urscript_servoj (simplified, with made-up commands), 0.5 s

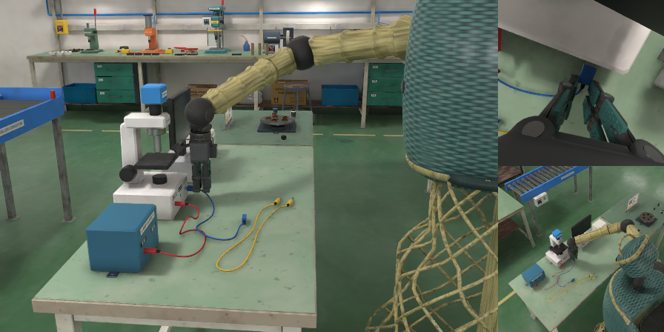R joints 80 32 79 93 -102 -76 53, 769 -86 52, 2 -4 -100, 19 -98 5, 20. Torso joints 754. Base. Camera 263 1352 598, 23 -92 -31, -97 -24 -1
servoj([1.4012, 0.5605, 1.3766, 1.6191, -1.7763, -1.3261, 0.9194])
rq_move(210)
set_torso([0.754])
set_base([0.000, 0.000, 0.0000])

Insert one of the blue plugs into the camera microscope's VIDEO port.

servoj([1.3907, 0.5474, 1.3937, 1.5866, -1.8018, -1.3121, 0.9057])
rq_move(230)
set_base([0.000, 0.000, -0.0006])
